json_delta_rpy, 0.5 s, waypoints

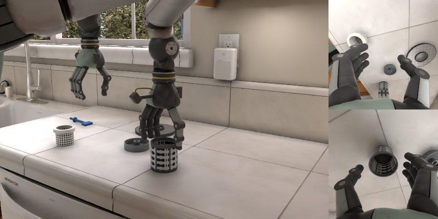R 524 -143 85, 0 0 -100, 15 99 0, 97, tips 0 -58 145, 23 56 147, 0 56 147, -23 56 147. L 562 218 158, -1 0 -100, 98 -18 -1, 70, tips 0 44 145, 23 -43 147, 0 -43 147, -23 -43 147. Base. Camera -108 -718 357, 72 65 -22, 67 -74 0

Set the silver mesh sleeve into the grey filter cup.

{"right": {"position": {"x": -0.4, "y": 0.0, "z": -19.9}, "rotation": {"roll": 0.2, "pitch": 0.0, "yaw": 0.0}, "grip": 0.51, "thumb": {"thumb_x": 0.0, "thumb_y": 13.7, "thumb_z": 0.0}, "index": {"index_x": 0.0, "index_y": -20.2, "index_z": 0.0}, "middle": {"middle_x": 0.0, "middle_y": -20.5, "middle_z": 0.0}, "ring": {"ring_x": 0.0, "ring_y": -20.5, "ring_z": 0.0}}, "left": {"position": {"x": 0.2, "y": 0.2, "z": -0.3}, "grip": 0.56, "thumb": {"thumb_x": 0.0, "thumb_y": 0.5, "thumb_z": 0.2}, "index": {"index_x": 0.0, "index_y": -0.4, "index_z": 0.0}, "middle": {"middle_x": 0.0, "middle_y": -0.4, "middle_z": 0.0}, "ring": {"ring_x": 0.0, "ring_y": -0.4, "ring_z": 0.0}}, "base": {"forward": 0.1, "left": 0.0, "turn_left": 0.0}}
